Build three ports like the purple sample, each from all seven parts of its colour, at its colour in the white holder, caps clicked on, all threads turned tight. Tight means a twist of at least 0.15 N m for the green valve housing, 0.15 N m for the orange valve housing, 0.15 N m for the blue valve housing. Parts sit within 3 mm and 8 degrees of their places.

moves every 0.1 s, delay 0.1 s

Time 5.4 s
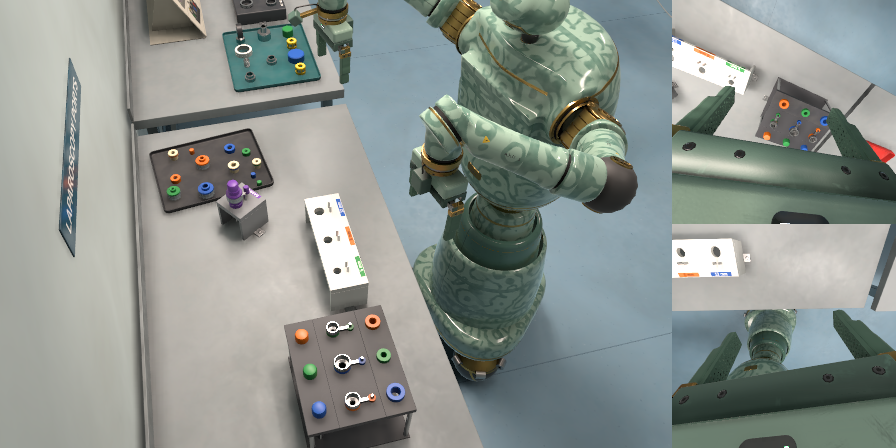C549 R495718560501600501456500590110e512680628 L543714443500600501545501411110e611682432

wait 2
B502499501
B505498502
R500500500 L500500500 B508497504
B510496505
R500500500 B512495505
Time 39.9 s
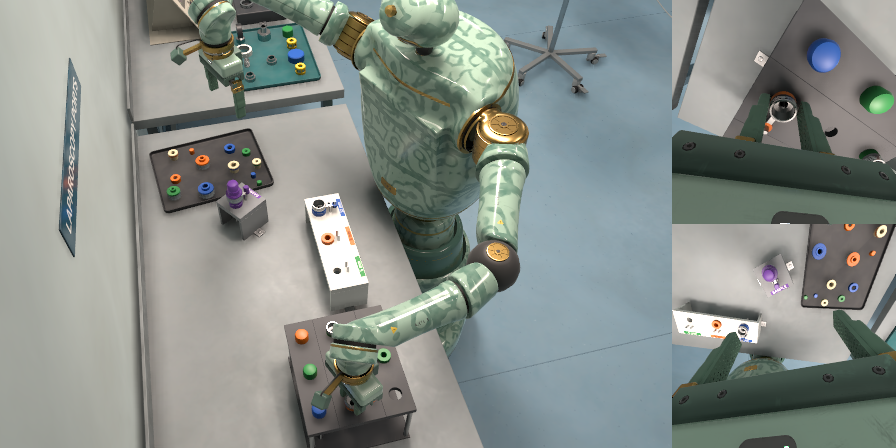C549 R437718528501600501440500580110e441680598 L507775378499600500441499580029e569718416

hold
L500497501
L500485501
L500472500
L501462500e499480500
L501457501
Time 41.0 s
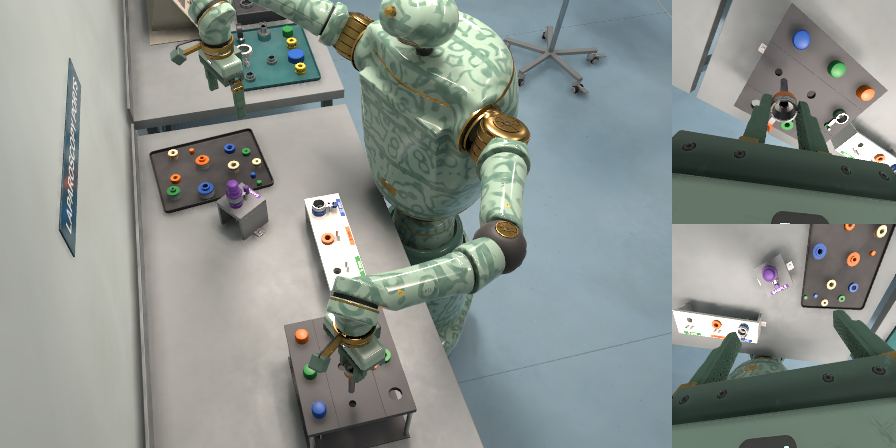C549 R437718528501600501440500580110e441680598 L505744389499600500441500581029e571703417

L494498559e511490500
L494505561
L494508561
L494510561
L494510561
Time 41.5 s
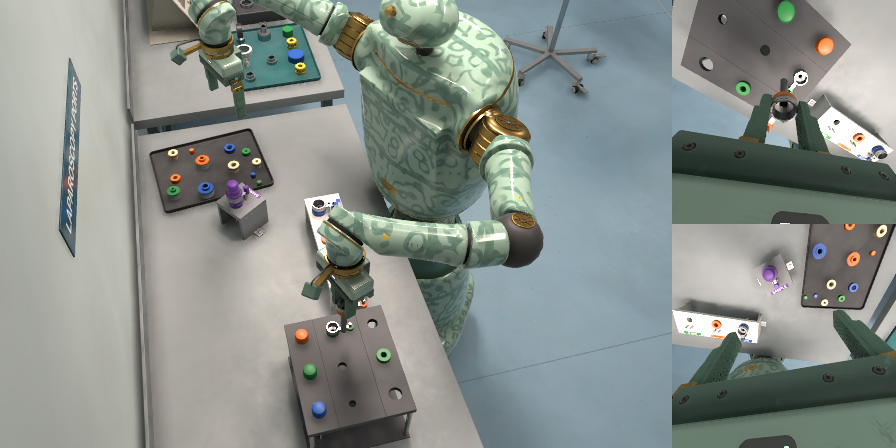C549 R437718528501600501440500580110e441680598 L502745418499600499441500581029e574700417

L494510561
L494510561
L494511560
L493511560
L493510560
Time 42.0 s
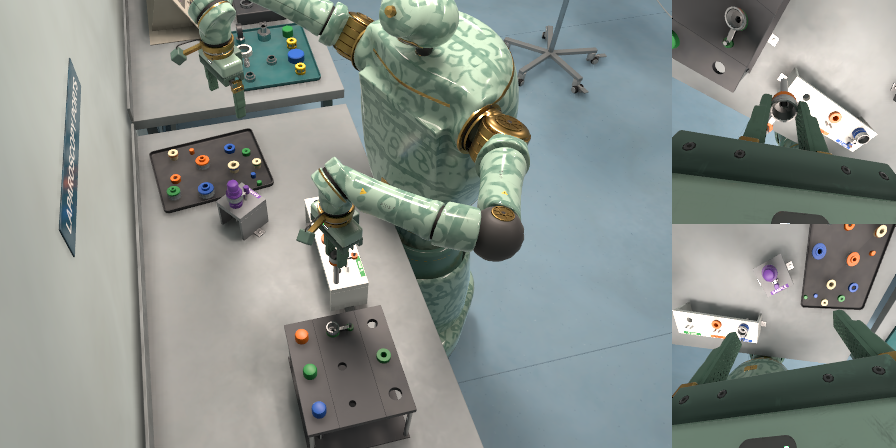C549 R437718528501600501440500580110e441680598 L497751451500600499441500581029e561698420

L494510561e464493516
L494511560501501500500e463492519
L494512557
L495513546
L496514531
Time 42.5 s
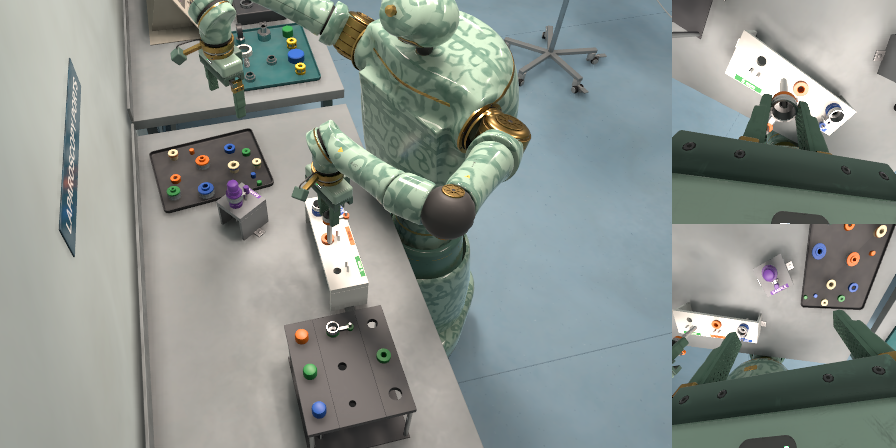C549 R437718528501600501440500580110e441680598 L493757482500600499441501581029e541695431

L499509516
hold
hold
L500499500501500500500
hold
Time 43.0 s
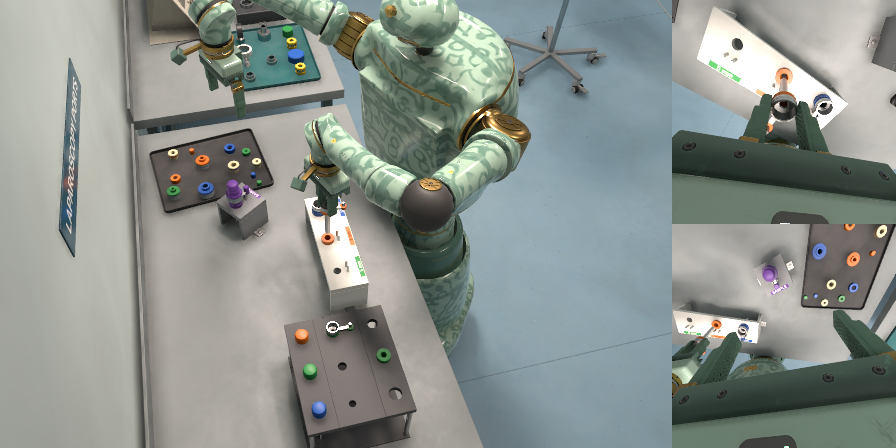C549 R437718528501600501440500580110e441680598 L493761488500600500441500581029e538696432

L500501501500500500490
L501508501500500500490
L501513501500500500490
L500509500
hold
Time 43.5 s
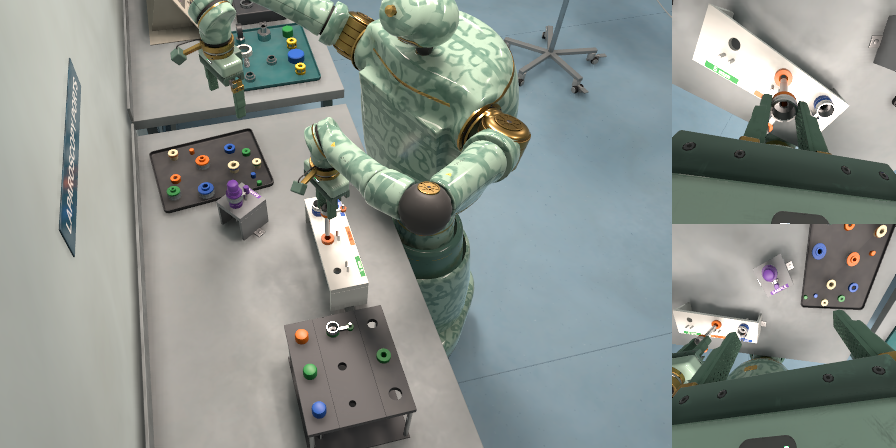C549 R437718528501600501440500580110e441680598 L493765488500600501441500581029e538699432

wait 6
L501499500
hold
hold
L501501500
L501503500
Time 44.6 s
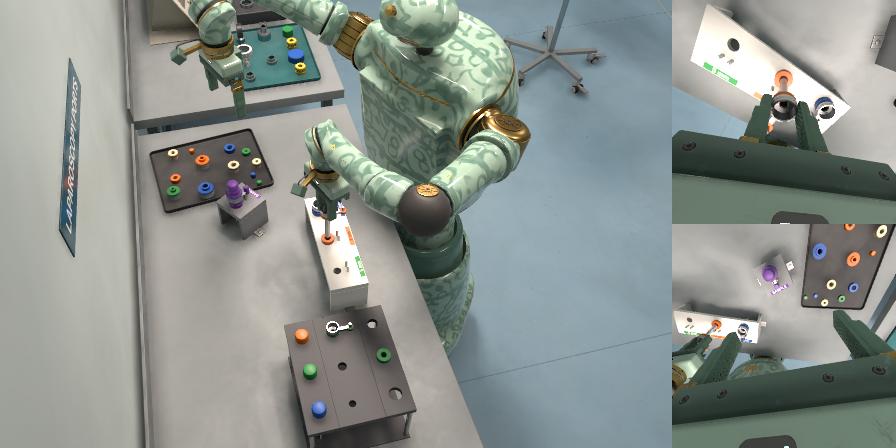C549 R437718528501600501440500580110e441680598 L493765488500600501441500581029e538699432

L501504500
L501505500
L500507500
L500510500
L501511501
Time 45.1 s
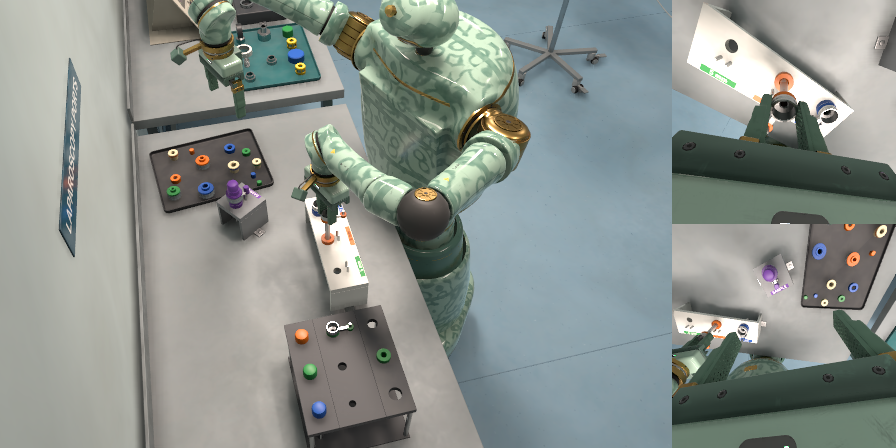C549 R437718528501600501440500580110e441680598 L493770488500600501441500581029e537702431

L501510501
L501506500
hold
hold
hold
L500501501
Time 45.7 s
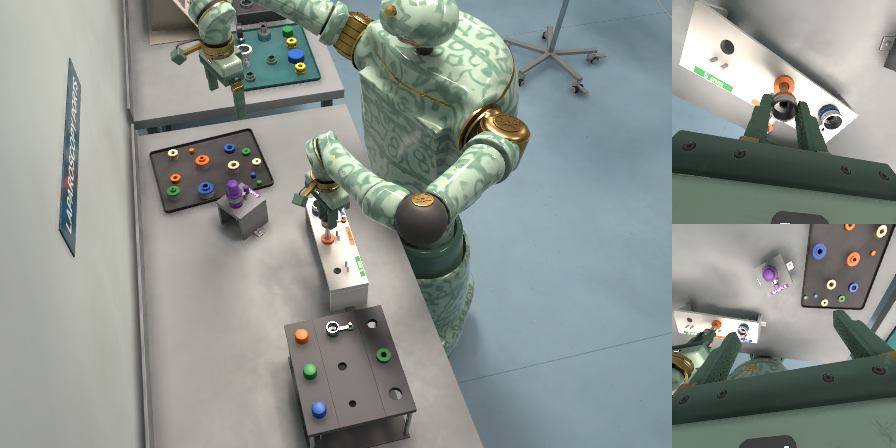C549 R437718528501600501440500580110e441680598 L493772488500600501441500581029e537704431

L500504501
L501507500
L501510500
L501511500
L501510501
